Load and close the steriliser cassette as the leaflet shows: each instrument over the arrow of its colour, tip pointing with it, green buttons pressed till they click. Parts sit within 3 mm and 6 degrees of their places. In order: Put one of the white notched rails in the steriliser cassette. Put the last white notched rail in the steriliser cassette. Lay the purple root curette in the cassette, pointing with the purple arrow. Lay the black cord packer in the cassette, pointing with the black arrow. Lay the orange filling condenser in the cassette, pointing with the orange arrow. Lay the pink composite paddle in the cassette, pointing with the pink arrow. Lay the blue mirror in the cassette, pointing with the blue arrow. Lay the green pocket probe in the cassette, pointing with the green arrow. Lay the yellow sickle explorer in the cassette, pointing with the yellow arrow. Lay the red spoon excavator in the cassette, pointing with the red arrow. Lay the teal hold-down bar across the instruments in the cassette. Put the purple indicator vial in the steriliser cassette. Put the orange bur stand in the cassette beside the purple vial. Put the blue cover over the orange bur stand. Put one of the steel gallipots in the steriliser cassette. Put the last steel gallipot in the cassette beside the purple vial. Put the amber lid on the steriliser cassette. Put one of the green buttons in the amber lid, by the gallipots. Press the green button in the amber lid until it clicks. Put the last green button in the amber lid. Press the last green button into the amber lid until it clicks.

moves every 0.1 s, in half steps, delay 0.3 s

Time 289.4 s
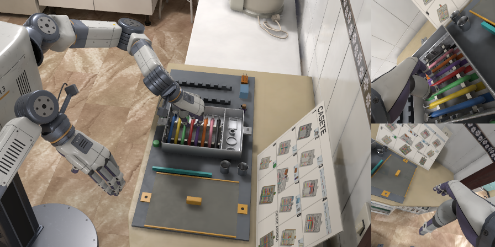C545 R454702408500600500595500468096t515488623i521606624m504606625r487607622l472604602e394678345 L511757508501599515400501504005t515467625i515438626m506457572r490460564l478461558e454718579

L499460497l500500501
L499470497m500500502r500500502
L499484497
hold
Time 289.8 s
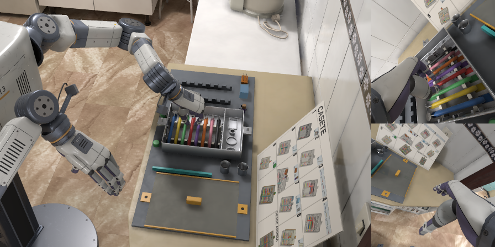C545 R454702408500600500595500468096t515488623i521606624m504606625r487607622l472604602e394678345 L511754507501599515400501504005t515467624i515438626m506457572r490460564l478461558e455717578

hold
hold
Li504501500m500503503r500506499l502504500
Lm499498508
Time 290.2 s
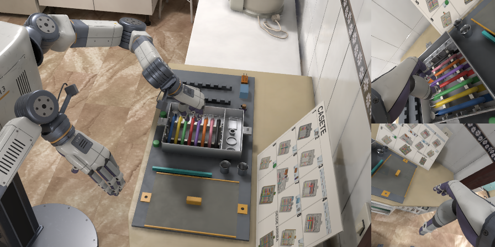C545 R454702408500600500595500468096t515488623i521606624m504606625r487607622l472604602e394678345 L511750507501599515400501504005t515467624i515438626m506457574r490460566l478461559e456716578

Li504501500m499497509r500505500l502503501
Li503500500m499496509r500503501l501501501
Lm500496508
Lm500497507
Lm500498506
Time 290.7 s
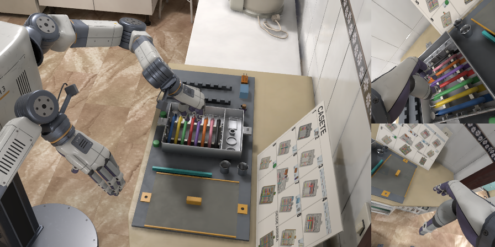C545 R454702408500600500595500468096t515488623i521606624m504606625r487607622l472604602e394678345 L511750507501599515400501504005t515467624i519439626m505456581r491465566l480465559e456716578

Lm500500505
Lm500500505
Lm500500505
Lm500500505
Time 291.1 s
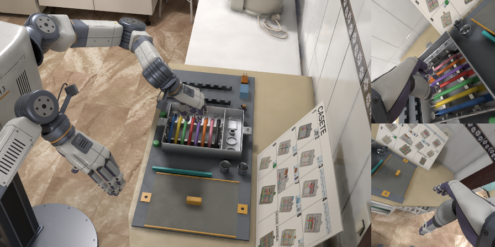C545 R454702408500600500595500468096t515488623i521606624m504606625r487607622l472604602e394678345 L511750507501599515400501504007t515467624i521439626m505452591r491467567l480465560e456716578

Lm500500505
Lm500500505
L499498493500506500500m500499505
L496492480497520501500m500499505
